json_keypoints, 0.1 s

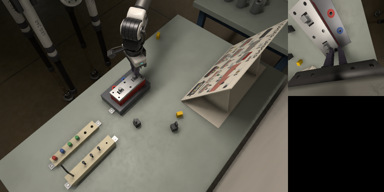R 618 -22 104, 0 0 -100, -95 30 0, 14. Base. Camera 1019 -389 823, -35 36 -87, 74 67 -2
{"arm": {"points": [618.8, -21.5, 224.5, 634.6, -27.1, 104.4, 602.1, -16.7, 104.5]}, "base": [0.0, 0.0, 0.000]}

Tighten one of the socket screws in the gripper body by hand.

{"arm": {"points": [618.6, -21.0, 224.5, 628.5, -24.6, 104.5, 607.8, -18.0, 104.5]}}
